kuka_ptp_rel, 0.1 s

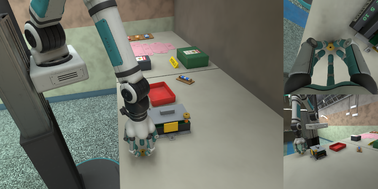R joints 65 41 120 0 19 -22, 244 -391 35, 0 0 -100, 73 -69 0, 35, tips 0 -26 147, 24 -8 147, 15 21 147, -15 21 147, -24 -8 147. Torso joints 796. Base. Camera 63 -825 555, 36 77 -52, 88 -47 -9

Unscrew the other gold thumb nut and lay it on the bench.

PTP_REL {A1 -0.75, A2 -1.63, A3 0.12, A4 0.01, A5 1.51, A6 4.26}
GRIP(34.9)
